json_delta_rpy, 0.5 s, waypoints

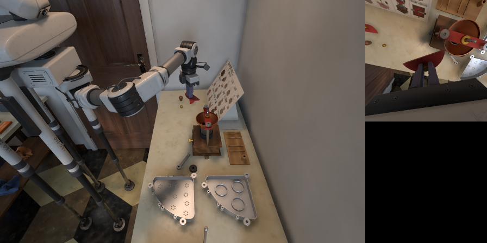R 720 94 284, 0 -1 -100, 46 -89 0, 12. Base. Camera 720 -667 786, -4 74 -67, 100 1 -5

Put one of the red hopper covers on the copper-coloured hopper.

{"arm": {"position": {"x": 35.1, "y": -85.4, "z": -5.8}, "rotation": {"roll": -0.2, "pitch": 0.1, "yaw": -30.1}, "grip": 0.00}, "base": {"forward": 0.5, "left": -0.3, "turn_left": 0.0}}
